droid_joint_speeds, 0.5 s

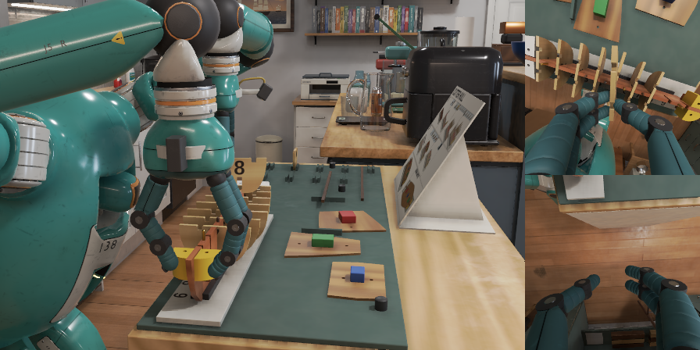R joints 114 108 -69 98 108 -103 20, 435 -467 166, 2 1 -100, 100 0 2, 34, tips 0 -26 145, 12 25 146, -12 25 147. L joints 141 31 -72 92 -63 99 18, 376 -78 186, -1 6 -100, 24 -97 -6, 0, tips 0 9 145, 12 -9 146, -12 -8 146. Torso joints 382. Base. Camera 596 -1004 384, -16 96 -23, 99 16 0

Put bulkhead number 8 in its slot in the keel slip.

[0.00, 0.00, 0.00, 0.00, 0.00, 0.00, 0.00, 0.73, 0.000, 0.000, 0.000, 0.000, 0.000, 0.000, 0.000, 0.000, 0.000, 0.05, -0.24, 0.01, -0.25, -0.03, 0.02, -0.14, 1.00, 0.000, 0.000, 0.000, 0.000, 0.000, 0.000, 0.000, 0.000, 0.000, 0.000, 0.000, 0.000, 0.000]
